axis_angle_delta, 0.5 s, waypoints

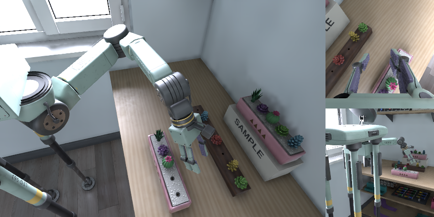R 649 -251 914, 26 -44 -86, -85 -52 1, 55. Base. Camera 447 -439 1423, 24 61 -75, 95 -32 4

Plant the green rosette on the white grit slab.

position: 13.5 -8.1 -3.0; rotation: 0.15 0.10 0.98 7.3
base: 0.0 0.0 0.0
